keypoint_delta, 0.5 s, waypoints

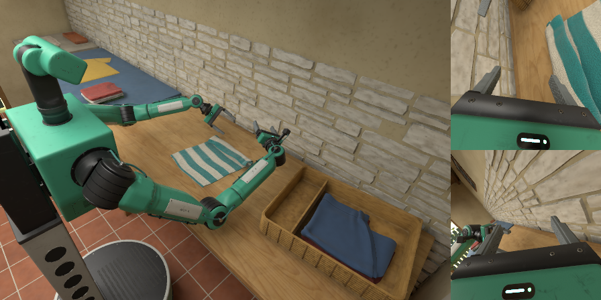R 213 697 1080, -17 -8 98, 90 40 19, 90. L 44 773 1195, 82 50 -29, -56 80 -22, 91. Base. Camera 915, 2 62 79, 100 -4 0

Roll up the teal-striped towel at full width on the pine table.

R500500500 L461488545440462405478572491 B500500500
